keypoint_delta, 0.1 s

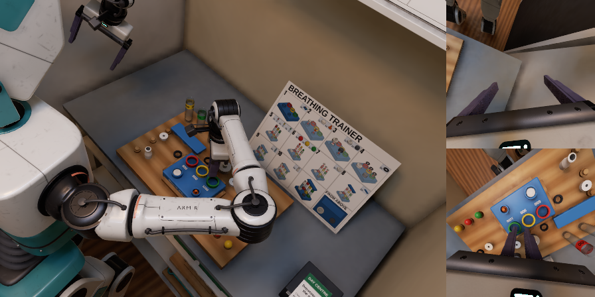R 94 888 607, -1 100 0, -7 0 100, 20. L -301 722 894, -43 89 15, -86 -45 22, 128. Base. Camera 993, 11 78 61, 99 -14 0

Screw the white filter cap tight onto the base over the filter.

R526511534507501469495500533 L500500500500500500500500500
